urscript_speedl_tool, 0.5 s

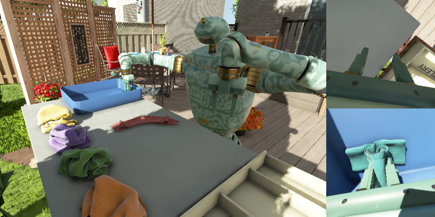R -232 392 1203, 1 100 1, -63 0 78, 19. L 208 260 591, 0 100 0, 86 0 -51, 50. Base. Camera 1232, 0 39 92, 100 -1 0

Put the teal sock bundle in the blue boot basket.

speedl(in_tool([0.003, 0.051, -0.061, 0.00, 0.00, 0.00]), a=5) # right
rq_move(214) # right
speedl(in_tool([0.000, 0.000, 0.000, 0.00, 0.00, 0.00]), a=5) # left
rq_move(139) # left
set_base([0.000, 0.000, 0.000])
